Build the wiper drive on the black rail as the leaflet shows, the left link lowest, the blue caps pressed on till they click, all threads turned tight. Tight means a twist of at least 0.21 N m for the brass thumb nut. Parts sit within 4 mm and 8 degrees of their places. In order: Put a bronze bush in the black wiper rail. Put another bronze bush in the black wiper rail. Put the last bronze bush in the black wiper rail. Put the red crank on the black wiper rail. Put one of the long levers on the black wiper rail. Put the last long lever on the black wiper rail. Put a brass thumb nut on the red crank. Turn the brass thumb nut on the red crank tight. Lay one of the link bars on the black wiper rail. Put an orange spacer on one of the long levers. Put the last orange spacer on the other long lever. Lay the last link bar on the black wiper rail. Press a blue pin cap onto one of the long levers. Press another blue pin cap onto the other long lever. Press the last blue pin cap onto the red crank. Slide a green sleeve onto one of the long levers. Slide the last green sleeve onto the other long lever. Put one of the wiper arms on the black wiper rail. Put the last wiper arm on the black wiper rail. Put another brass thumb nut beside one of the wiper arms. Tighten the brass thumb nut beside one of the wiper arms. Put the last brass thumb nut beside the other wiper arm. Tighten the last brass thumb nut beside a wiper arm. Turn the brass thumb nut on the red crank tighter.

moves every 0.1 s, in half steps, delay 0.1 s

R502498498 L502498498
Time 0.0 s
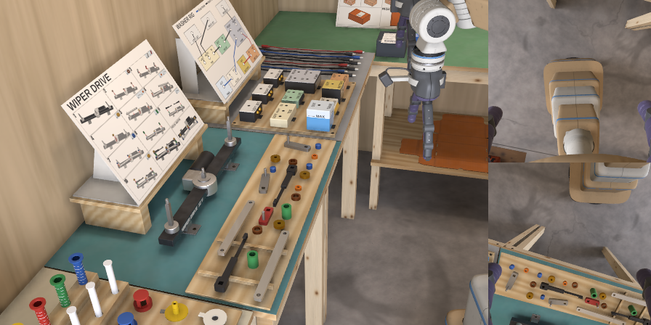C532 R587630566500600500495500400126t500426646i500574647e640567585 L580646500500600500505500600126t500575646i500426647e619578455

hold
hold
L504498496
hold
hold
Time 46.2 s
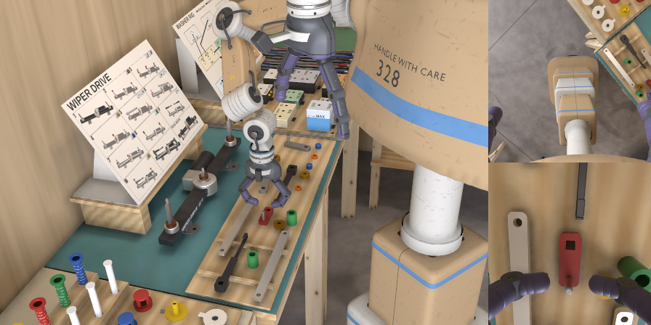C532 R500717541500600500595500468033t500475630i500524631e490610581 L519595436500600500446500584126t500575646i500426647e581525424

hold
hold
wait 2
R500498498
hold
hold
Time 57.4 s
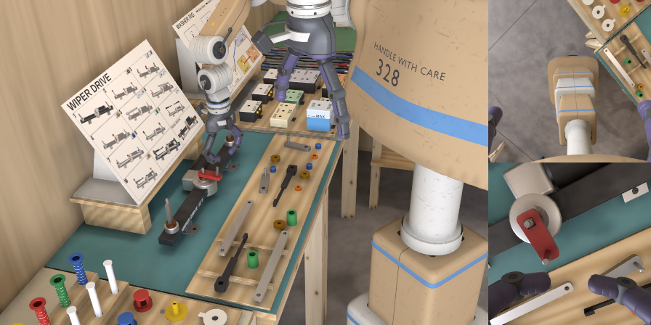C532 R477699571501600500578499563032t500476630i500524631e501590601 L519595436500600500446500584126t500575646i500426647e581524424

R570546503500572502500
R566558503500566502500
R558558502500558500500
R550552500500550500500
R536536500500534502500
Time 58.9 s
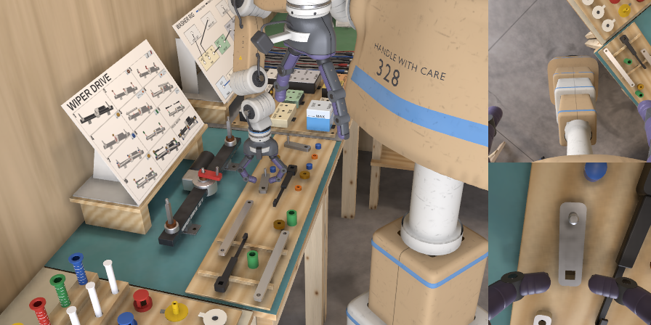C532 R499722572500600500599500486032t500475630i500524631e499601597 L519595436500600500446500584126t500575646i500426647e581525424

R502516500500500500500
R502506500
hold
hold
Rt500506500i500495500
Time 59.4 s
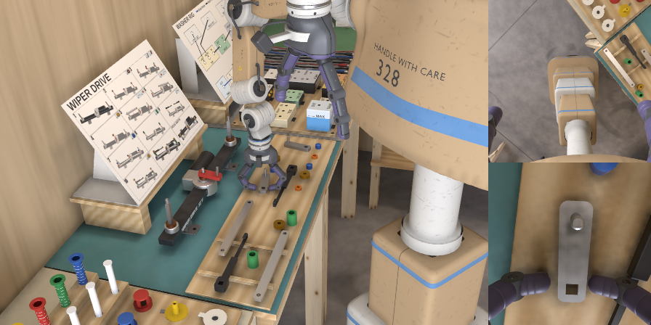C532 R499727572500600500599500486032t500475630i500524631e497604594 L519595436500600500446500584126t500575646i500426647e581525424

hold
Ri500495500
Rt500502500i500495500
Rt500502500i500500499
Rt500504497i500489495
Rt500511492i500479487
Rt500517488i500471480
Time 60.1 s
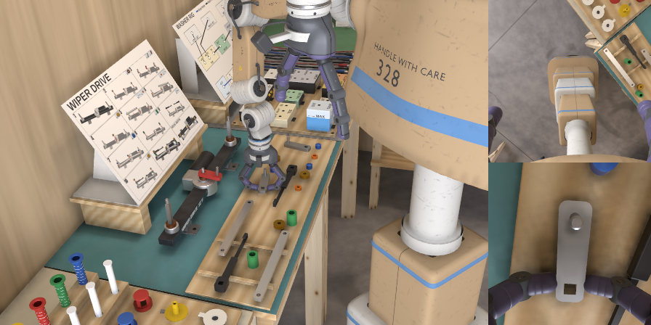C532 R499727572500600500599500486021t500482630i500519630e497604594 L519595436500600500446500584126t500575646i500426647e581525424

Ri500473481
Rt500519489i500472481
hold
hold
Rt500518488i500471480
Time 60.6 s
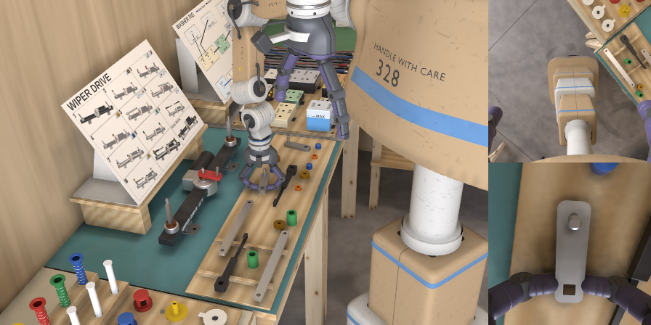C532 R499727572500600500599500486018t500483630i500517630e497604594 L519595436500600500446500584126t500575646i500426647e581525424

R504494500
R504484500
R502470502500504500500
R495452514500516500500
R489440528500530500500
R482438547500548500500
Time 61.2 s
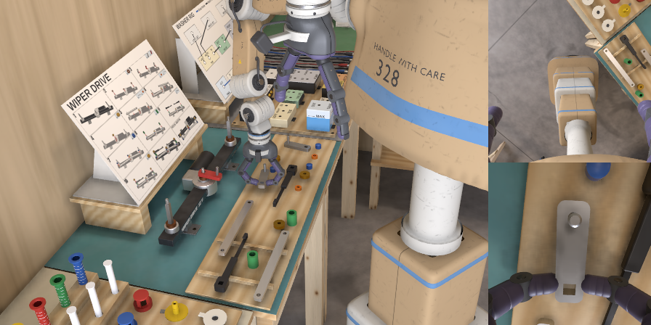C532 R498722573500600500598500481018t500482630i500517630e499600597 L519595436500600500446500584126t500575646i500426647e581525424

R473440561500564500500
R471442567500572500500
R469442571500574500500
R469442571500574500500
R469440569500574500500
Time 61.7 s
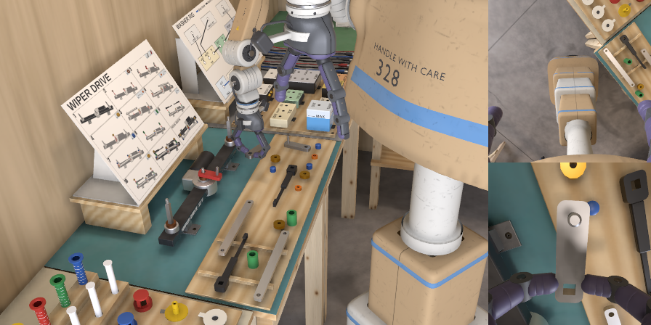C532 R491706589500600500573500431018t500482630i500517630e510586607 L519595436500600500446500584126t500575646i500426647e581525424

R473442567500570500500e535478518
R471440571500572500500e533484515
R471442569500574500500e526490511
R471446567500572500500
R473466559502564500500
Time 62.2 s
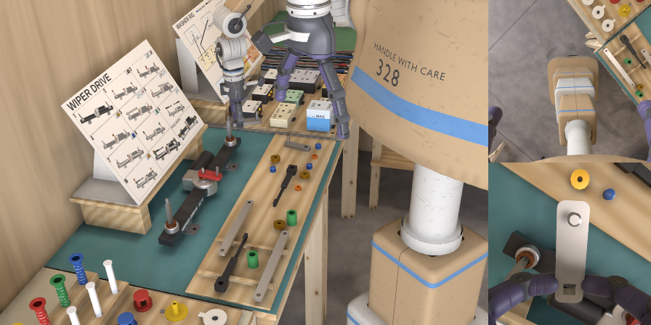C532 R483691608500600499513499401018t500482630i500517630e520579611 L519595436500600500446500584126t500575646i500426647e581525424

R478486553502556498500
R484502537500540500500
R491506524500524500500
R500502510502510500500
R504498502
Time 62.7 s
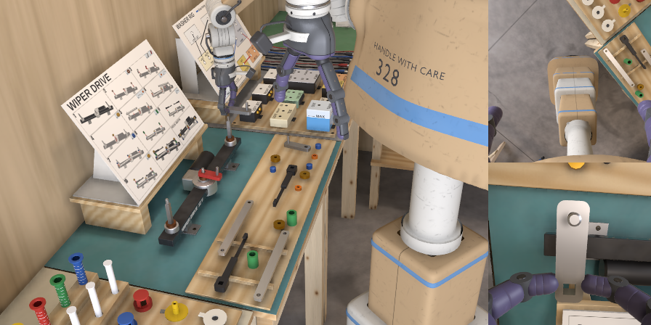C532 R477689620500600499469499405018t500482630i500517630e517581611 L519595436500600500446500584126t500575646i500426647e581525424

hold
hold
R502502498498500498500
R502510498498500496500
R502514500498500494500
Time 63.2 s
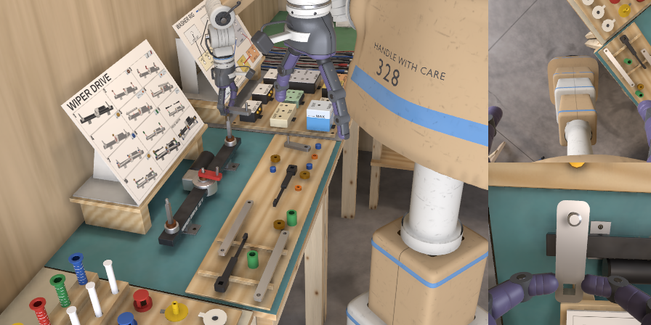C532 R477689621501600499468500405018t500482630i500517630e517582610 L519595436500600500446500584126t500575646i500426647e581524424

R504514500498498494500
R504512500
R504510498498500500500
R506508498
R504508498500500500500
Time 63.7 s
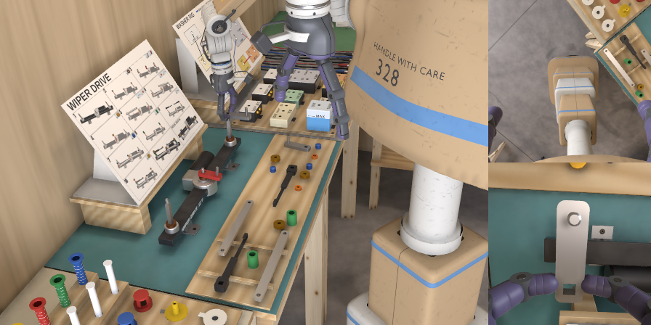C532 R477694621505600498468499405018t500482630i500517630e512584608 L519595436500600500446500584126t500575646i500426647e581524423

hold
hold
hold
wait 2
R504502498
R504510498
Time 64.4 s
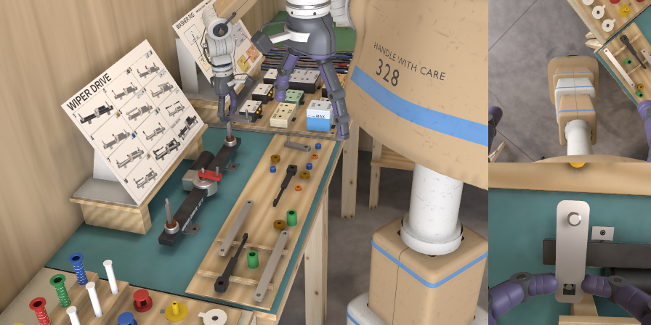C532 R477696621505600498468499405018t500482630i500517630e511585608 L519595436500600500446500584126t500575646i500426647e581524424

R502518498
R504522500
R504530498
R504536498
R504538498
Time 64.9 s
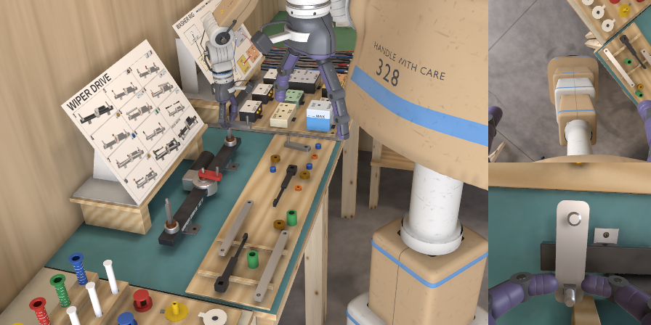C532 R477702621505600498468499405018t500482630i500517630e508588605 L519595436500600500446500584126t500575646i500426647e581524424

R502538498
R502528498
R504516498
R504506498
hold
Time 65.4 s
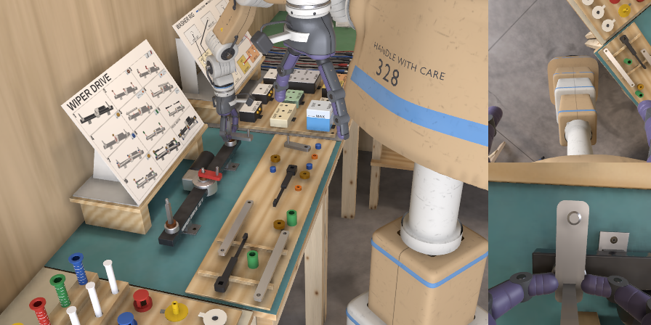C532 R477711621505600498468499405018t500482630i500517630e503595601 L519595436500600500446500584126t500575646i500426647e581524424

hold
hold
Rt500510495i500483491
Rt500499500i500499500
Rt500498500i500502500
Rt500496500i500504500
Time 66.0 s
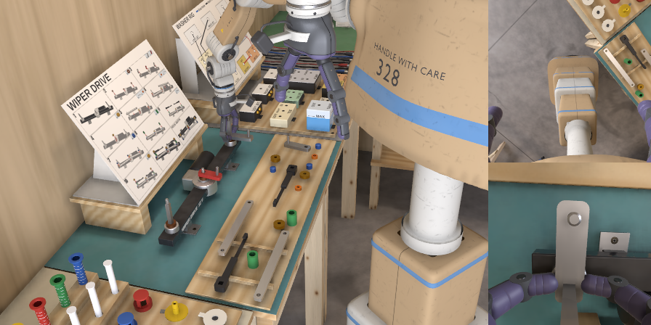C532 R477712621505600498468499405019t500482630i500517630e503595601 L519595436500600500446500584126t500575646i500426647e581525424

Rt500495500i500506500
Rt500495500
Rt500498500i500503500
hold
hold
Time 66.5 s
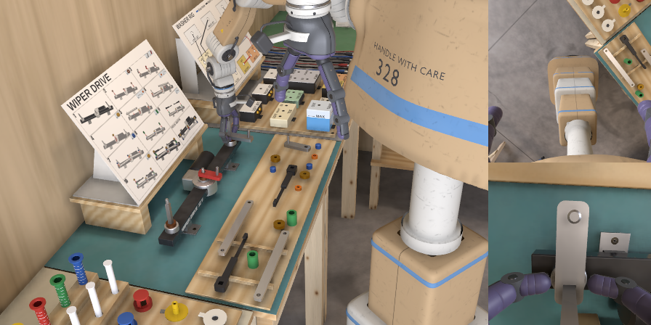C532 R477712621505600498468499405031t500476630i500523631e503595601 L519595436500600500446500584126t500575646i500426647e581525424

hold
R502484500
R502470500
R502446500
R506424498
R512418499
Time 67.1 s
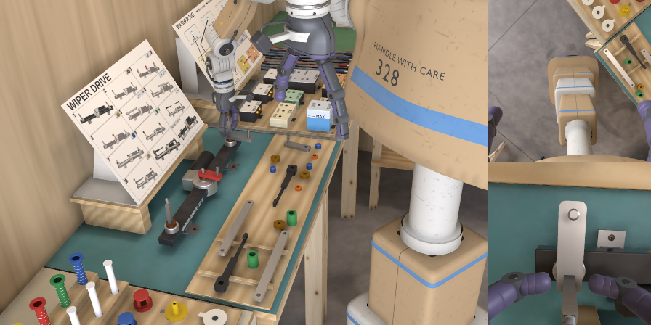C532 R477706621504600498468499405031t500476630i500524631e506591604 L519595436500600500446500584126t500575646i500426647e581524424

R520430499500502500500
R544462502500504500500
R570500503500506500500t500499500
R592526504500510502500
R606540503500510502500
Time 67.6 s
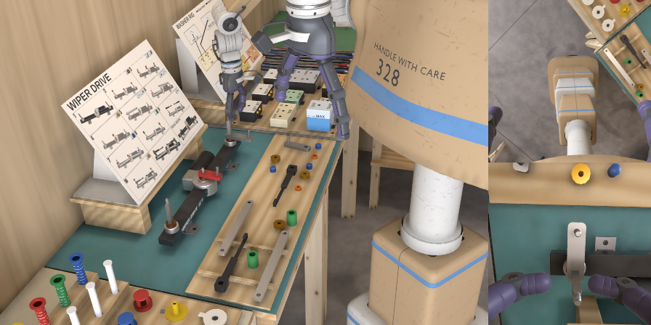C532 R485694621504600498466500406031t500476630i500524631e518581611 L519595436500600500446500584126t500575646i500426647e581525424

R614548503502510502500e528504511
R610548503502510502500e522512509
R584536502500508502500e508518504
R560524505500506502500e474512491
R548520504502506502500e439516473
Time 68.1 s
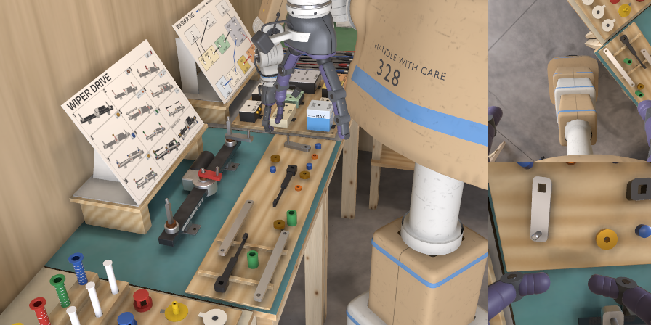C532 R511706622502600499457500410032t500475630i500524631e524582613 L519595436500600500446500584126t500575646i500426647e581525424

R550520500
R556524498500504502500
R564530501500506504500
R564532501500506504500
R546524498500504502500
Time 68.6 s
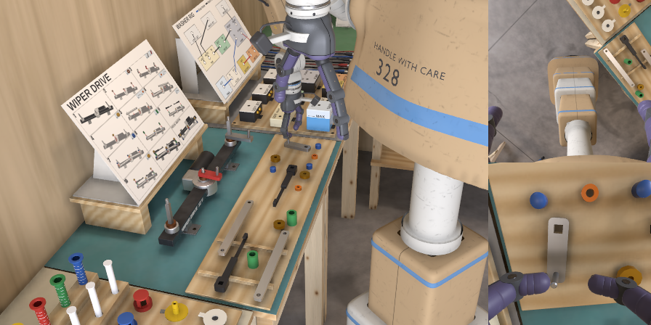C532 R525714623501600500453501412032t500475630i500524631e510592606 L519595436500600500446500584126t500575646i500426647e580525424

R528514499500504502500
R514504499
R504498498500500500500
R502496498
hold
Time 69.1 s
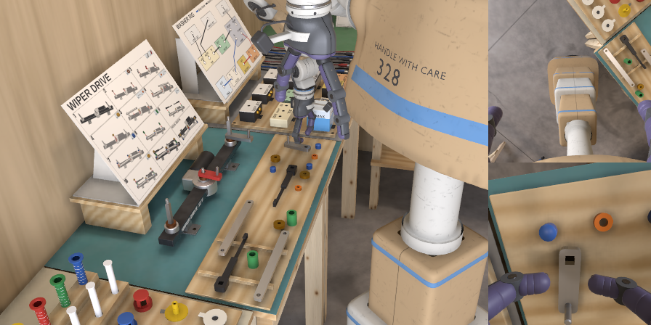C532 R532718623500600500451500413032t500475630i500524631e509600604 L519595436500600500446500584126t500575646i500426647e580525424

R502502500
R502512500
R502524500e506528496
R502534500e508534494
R504536498e510536494
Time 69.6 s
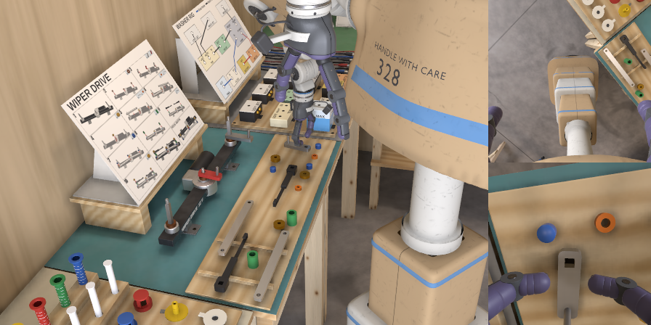C532 R532721623500600500451500413032t500475630i500524631e509604603 L519595436500600500446500584126t500575646i500426647e580525424

R502526498e510528496
R502512500
hold
hold
hold
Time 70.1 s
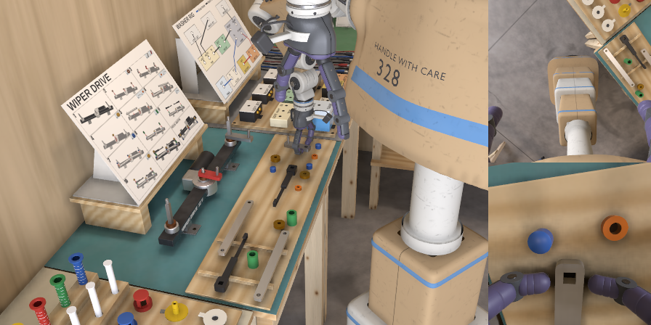C532 R532727623500600500451500413032t500475630i500523630e511609603 L519595436500600500446500584126t500575646i500426647e580525424

Rt500505500i500495500
hold
Rt500505500i500495500
Ri500495500
Rt500499500i500495500
Rt500504497i500490495
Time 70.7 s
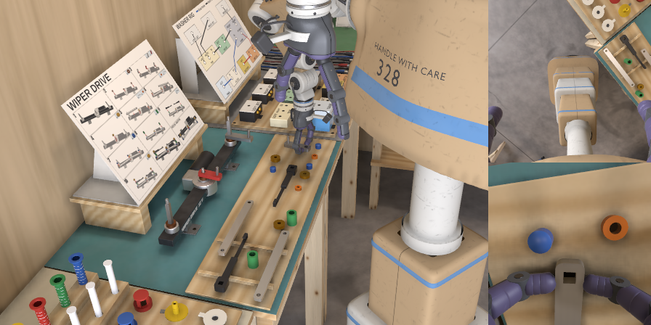C532 R532727623500600500451500413022t500480630i500518631e511609603 L519595436500600500446500584126t500575646i500426647e580525424

Rt500512493i500480488
Rt500519489i500474480
Rt500517490i500475482
Rt500520489i500472481
hold
Ri500472480
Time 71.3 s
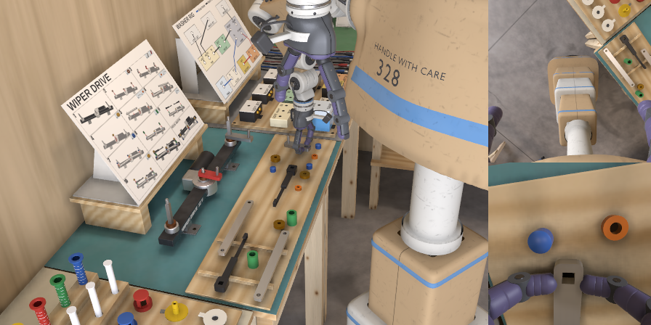C532 R532727623500600500451500413018t500481629i500516630e511609603 L519595436500600500446500584126t500575646i500426647e580525424

Ri500471479
R502492498
R502480498
R498466494500494500500e499460514
R489458484500484500500e499442518
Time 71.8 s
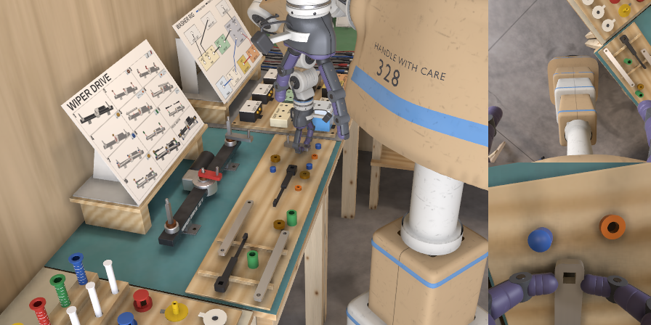C532 R532725623500600500451500413018t500482629i500517630e511608603 L519595436500600500446500584126t500575646i500426647e580525424

R475456467500468500500e493434514
R458462446500450500500
R443466432498438500500
R441470427498436500500
R441472427500432500500
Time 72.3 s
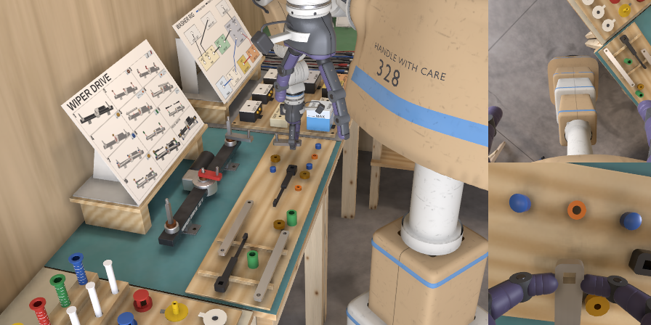C532 R522716612500600500484500401018t500482629i500517630e510591606 L519595436500600500446500584126t500575646i500426647e580525424

R443472430500432500500
R441472427500432500500
R441472427500434500500
R443472430500434500500
R443470430500434500500
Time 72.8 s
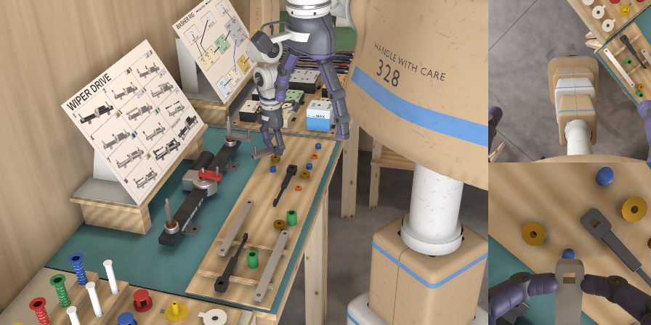C532 R506709593500600500545500411018t500482629i500517630e509584607 L519595436500600500446500584126t500575646i500426647e581525424

R441470425500432500500
R441472425500432500500
R441472427500434500500
R441470427500434500500
R441470427500432500500
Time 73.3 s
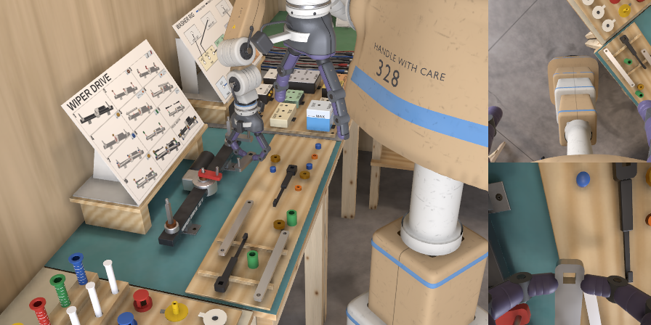C532 R489702574500600500588500453018t500482629i500517630e505588604 L519595436500600500446500584126t500575646i500426647e581525424

R441472425500432500500
R443472428500434500500
R443470426500434500500
R441470427502432502500
R441472425502432502500e451520436
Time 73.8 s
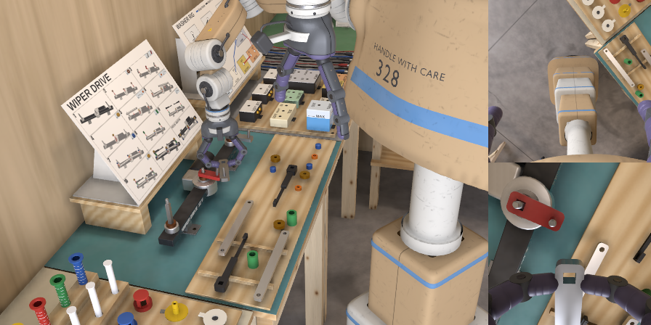C532 R473696555501600499599500513018t500482629i500517630e496597595 L519595436500600500446500584126t500575646i500426647e581525424

R443472426500434500500
R443470428500434500500e453502428
R443470428500432502500e453490422
R441470427500432502500e455474418
R445478434500438502500e460474414
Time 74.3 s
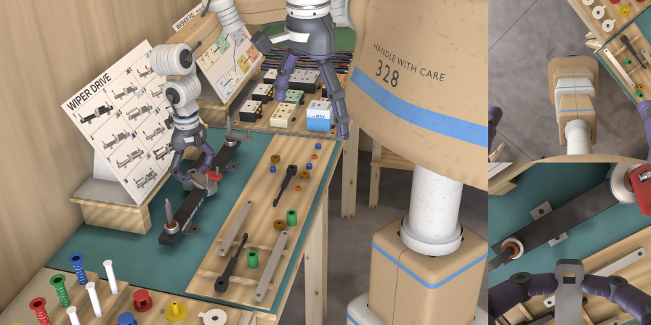C532 R456689536501600500573500569018t500482630i500517630e483599577 L519595436500600500446500584126t500575646i500426647e581525424

R451492440500444502500
R464504452500456502500
R479510469500472502500
R489506484500484502500
hold
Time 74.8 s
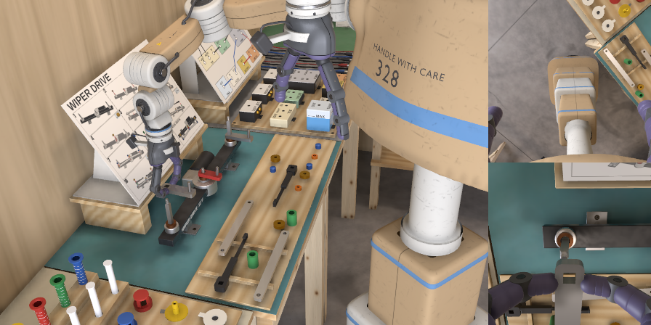C532 R444688522501600500535500594018t500482630i500517631e476597558 L519595436500600500446500584126t500575646i500426647e581524424

R504496498500498502500
hold
hold
hold
hold
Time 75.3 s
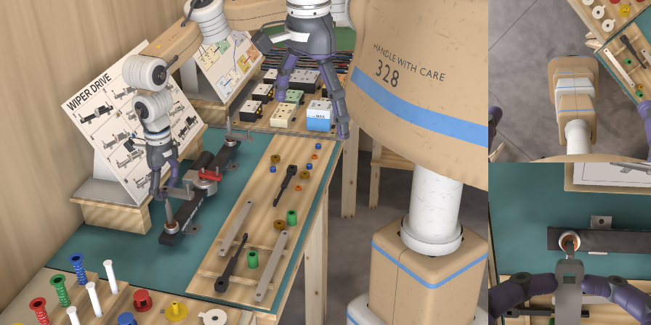C532 R443689521500600500532500595018t500482630i500517631e476597557 L519595436500600500446500584126t500575646i500426647e581524424

R506496500
hold
R506496500
hold
R504496500
hold
R504502500500500496500
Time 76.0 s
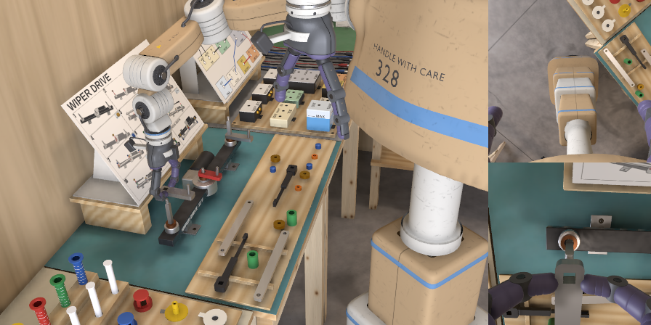C532 R443689522500600500533500595018t500482630i500517631e476597558 L519595436500600500446500584126t500575646i500426647e581524424

R504508500500500494500
R504512498500500494500
R504512498498500494500
R504512498
R504510500500500498500
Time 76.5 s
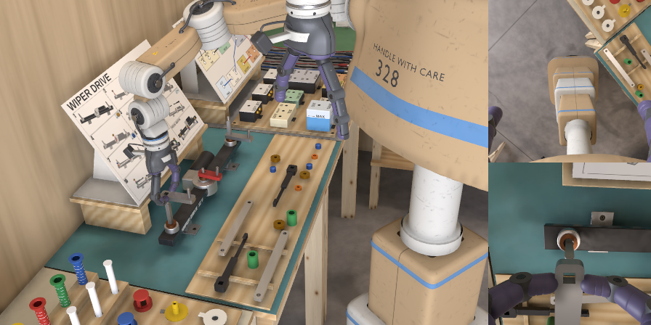C532 R444693521505600499533499595018t500482630i500517631e476599554 L519595436500600500446500584126t500575646i500426647e581524424

R506508500
R504506500
R504502500
R504498500
hold
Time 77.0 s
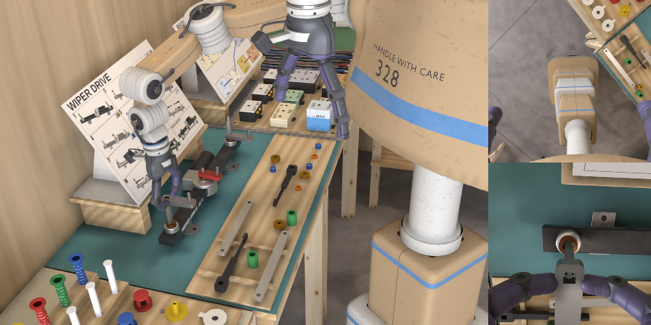C532 R444696521506600500532498595018t500482630i500517631e476600552 L519595436500600500446500584126t500575646i500426647e581524424

hold
R504502500
R504510500
R506516498
R506522498
R506530500
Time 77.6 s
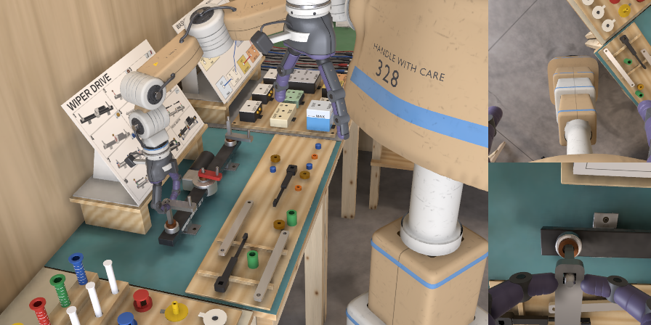C532 R444699521506600500533498595018t500482630i500517631e476602551 L519595436500600500446500584126t500575646i500426647e581524424

R506536500
R506538500
R506538500
R506528498
R506516498
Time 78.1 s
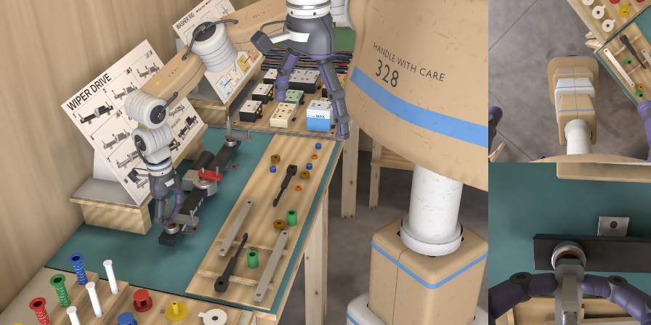C532 R444710522506600500533498595018t500482630i500517631e478608546 L519595436500600500446500584126t500575646i500426647e581524424

R506506500
R506500500
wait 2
Rt500514492i500476485
Rt500505498i500491496
Rt500499500i500501500
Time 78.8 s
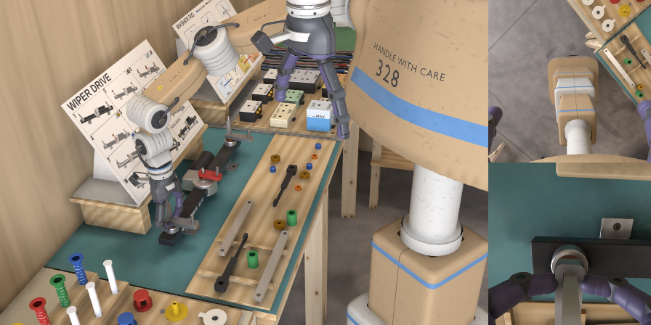C532 R444712521506600500532499595018t500482629i500517630e478610544 L519595436500600500446500584126t500575646i500426647e581524424

Rt500497500i500503500
Rt500495500i500505500
Rt500494501i500506500
Rt500497500
Rt500499500i500502500
